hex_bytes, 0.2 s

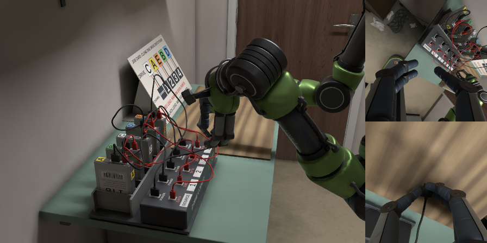R 97 648 1281, 2 100 5, 92 -4 40, 13, tips 0 -17 146, 12 7 145, -12 18 147. L 51 375 744, -19 92 33, -31 -38 87, 32, tips 0 25 145, 12 -24 147, -12 -24 146. Base. Camera 690, -1 43 90, 100 2 0

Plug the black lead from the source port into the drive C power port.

7F67FB77A800800800FFF80081D7EF80080A8158007C57F1800800800800800800BEC800800800800800800800800800800800800
